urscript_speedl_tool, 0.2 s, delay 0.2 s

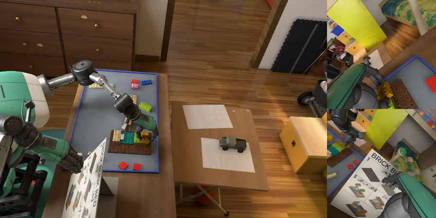R -240 789 504, 0 100 0, 100 0 3, 96, tips 15 -12 123, 21 106 124, 4 106 125, -13 107 122, -28 104 102. L 33 970 771, -1 100 1, -100 -1 -1, 27, tips 15 -25 124, 24 -67 126, 6 -67 125, -10 -43 56, -22 -42 51. Base. Camera 1821, 8 71 70, 99 -11 0

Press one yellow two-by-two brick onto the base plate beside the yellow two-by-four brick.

speedl(in_tool([0.000, 0.000, 0.000, 0.00, 0.00, 0.00]), a=5) # right
rq_move(0) # right
set_thumb([0.000, 0.000, 0.000]) # right
set_index([0.000, 0.000, 0.000]) # right
set_middle([0.000, 0.000, 0.000]) # right
set_ring([0.000, 0.000, 0.000]) # right
set_little([0.000, 0.000, 0.000]) # right
speedl(in_tool([0.004, 0.003, 0.015, 0.00, 0.00, 0.00]), a=5) # left
rq_move(224) # left
set_thumb([0.000, 0.000, 0.000]) # left
set_index([0.000, 0.000, 0.000]) # left
set_middle([0.000, 0.000, 0.000]) # left
set_ring([0.000, 0.000, 0.000]) # left
set_little([0.000, 0.000, 0.000]) # left
set_base([0.000, 0.000, 0.00])
